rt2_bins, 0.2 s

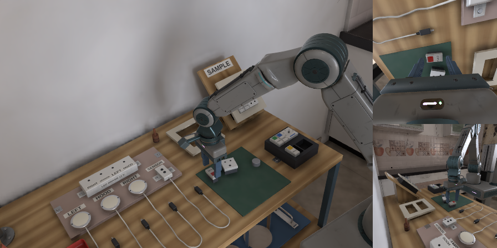R 513 266 54, 1 0 -100, 100 0 1, 57. Base. Camera -208 698 886, 71 -35 -61, -51 -86 -9

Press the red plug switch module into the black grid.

0 127 128 119 128 128 128 124 128 128 128
